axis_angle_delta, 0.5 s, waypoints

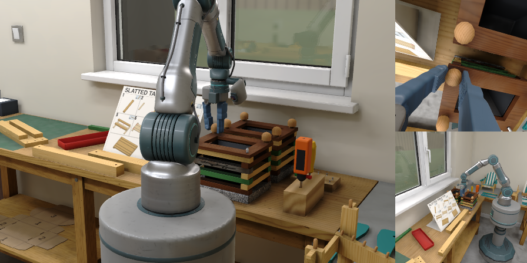R 559 -31 185, -1 0 -100, -40 -92 1, 29. Base. Camera -1130 -325 647, 94 21 -27, 22 -98 0

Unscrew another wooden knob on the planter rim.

position: -0.1 0.1 0.3; rotation: -0.12 -0.12 0.99 0.1; gripper: 4.3
base: 0.0 0.0 0.0
